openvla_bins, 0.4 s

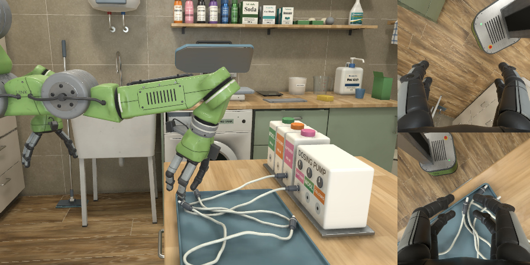R -39 126 806, -31 86 39, 47 -22 86, 34, tips 18 -25 147, 18 25 147, -18 26 146, -18 -26 147. L -487 82 1109, -1 97 25, -78 15 -60, 126, tips 18 74 147, 18 -74 147, -18 -74 147, -18 74 147. Base. Camera 400, 1 -97 -26

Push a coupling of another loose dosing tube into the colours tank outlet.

130 143 136 128 162 135 45 128 131 128 128 125 128 128 126 128 128 131 128 128 128 128 128 128 128 255 128 128 128 128 128 128 128 128 128 128 128 128 128 128 128
